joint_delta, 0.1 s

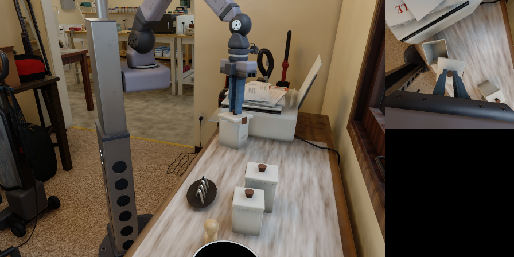R joints 58 28 103 -5 46 -64, 270 -378 903, -4 -7 -100, 17 -98 6, 19. Torso joints 790. Camera -254 -1158 1232, 39 83 -40, 91 -42 0

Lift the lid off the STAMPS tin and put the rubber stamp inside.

R536516481480487563481
